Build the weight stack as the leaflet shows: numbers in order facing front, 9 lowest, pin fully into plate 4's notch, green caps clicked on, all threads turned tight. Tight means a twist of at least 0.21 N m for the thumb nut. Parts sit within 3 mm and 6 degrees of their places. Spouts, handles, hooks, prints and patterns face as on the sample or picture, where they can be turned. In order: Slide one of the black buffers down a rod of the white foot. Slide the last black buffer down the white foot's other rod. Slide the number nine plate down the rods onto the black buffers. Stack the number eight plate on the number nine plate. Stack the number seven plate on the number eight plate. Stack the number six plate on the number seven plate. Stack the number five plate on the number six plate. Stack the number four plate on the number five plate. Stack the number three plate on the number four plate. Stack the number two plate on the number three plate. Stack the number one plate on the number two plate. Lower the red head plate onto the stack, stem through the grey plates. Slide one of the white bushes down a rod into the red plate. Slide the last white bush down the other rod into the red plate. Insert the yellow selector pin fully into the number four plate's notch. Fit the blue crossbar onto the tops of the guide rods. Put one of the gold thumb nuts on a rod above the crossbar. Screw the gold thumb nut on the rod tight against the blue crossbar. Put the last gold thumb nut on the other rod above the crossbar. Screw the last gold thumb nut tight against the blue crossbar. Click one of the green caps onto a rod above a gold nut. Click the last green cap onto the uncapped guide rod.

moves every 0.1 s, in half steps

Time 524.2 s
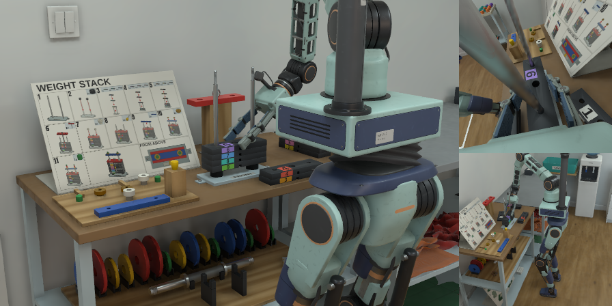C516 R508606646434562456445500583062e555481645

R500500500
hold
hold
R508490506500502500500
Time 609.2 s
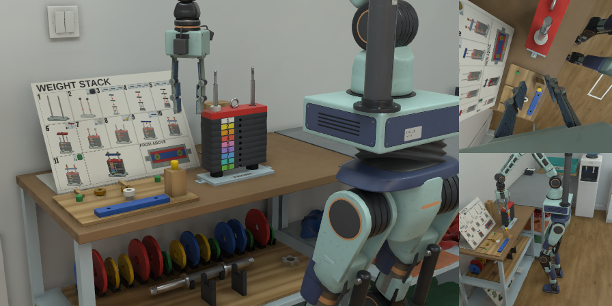C516 R473577616499600499594501467048e543453607

R425558449500482500500
R427566453499482501500
R428568455500482503500
R430568454501482501500
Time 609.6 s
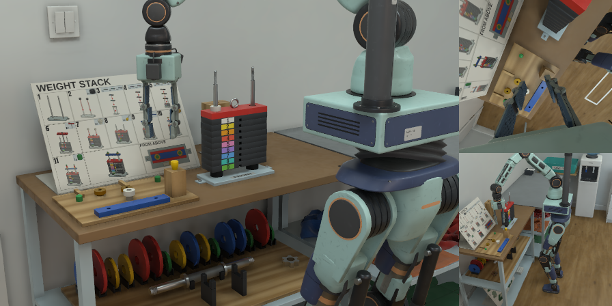C516 R457591605500600499598500480048e526466608

R434566449501482501500
R435566445501482501500
R445556450503484503500
R459544462503488503500
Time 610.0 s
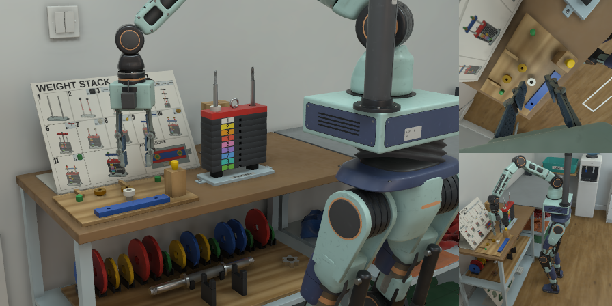C516 R443605594500600500600500493048e511480602

R475526479
R488512490500498503500
R496504496
hold
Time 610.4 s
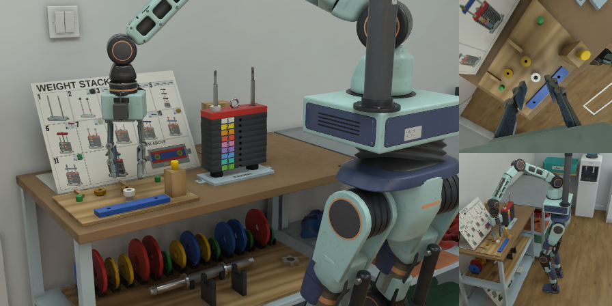C516 R439609591499600501600501496048e508484600

R500500500
hold
hold
hold
R500526500e494520508
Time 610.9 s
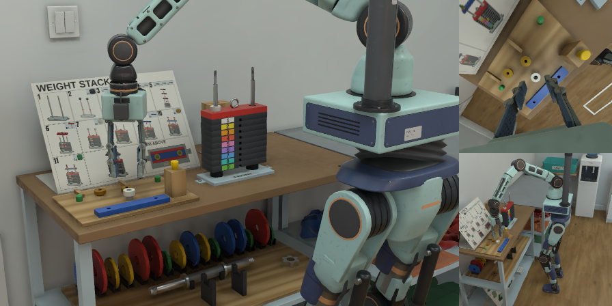C516 R439609591499600501600501496048e508484600

R500550500
R501554501499500499500
R500538500
R500520500
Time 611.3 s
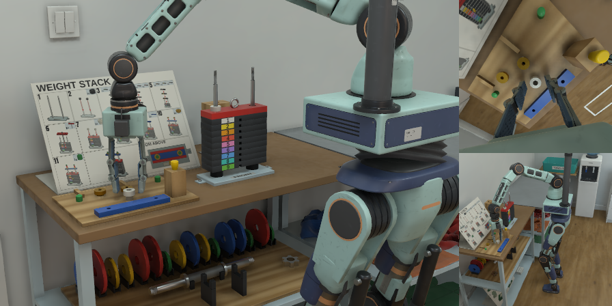C516 R439619591500600500600500496048e505491601

R500508500
hold
hold
R500498500500500500460
R500500500500500500460
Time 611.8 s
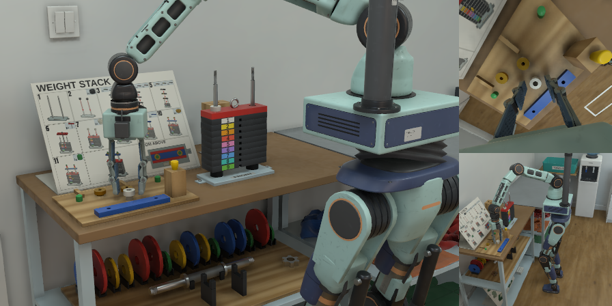C516 R439619591499600500600501496045e505491601

R500500500500500500460
R500500500500500500460
hold
hold
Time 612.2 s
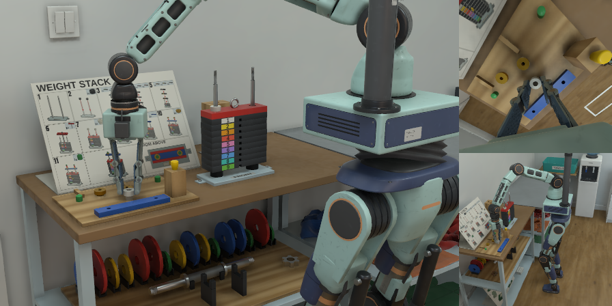C516 R439619591499600500600501496027e505491601

R501496501
R505476512
R512454524
R524436543
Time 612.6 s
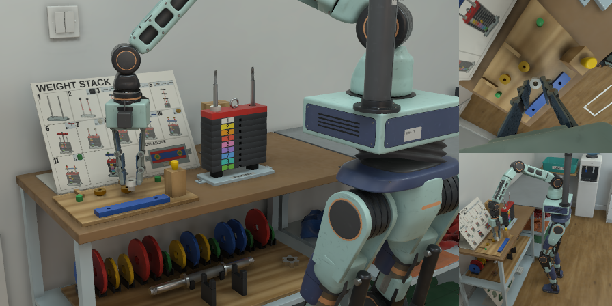C516 R441613594499600501600501496027e508487603

R533426559
R539422568499498499500
R538424571
R540428569e555454536
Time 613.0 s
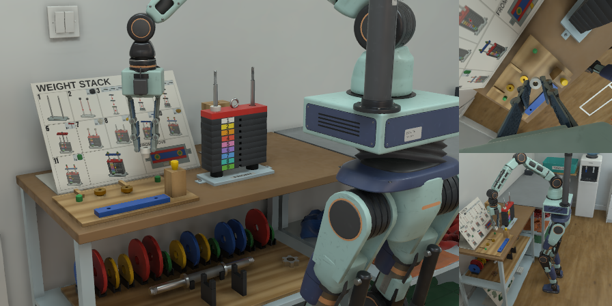C516 R450596609499600500600501497027e519474609

R543426569500498497500
R544426568
R546428567500498497500
R550428568500496497500
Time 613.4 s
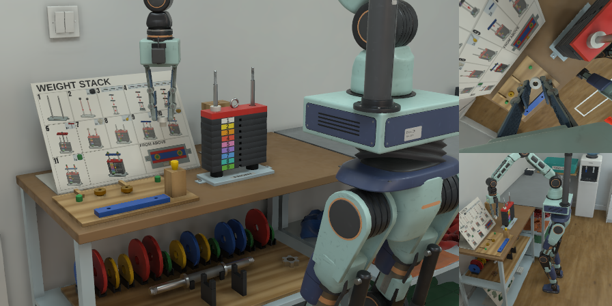C516 R460579624500600500600500499027e532464615

R553428566500496497500
R556430560500496497500
R560434559
R567438558501496499500e565466500
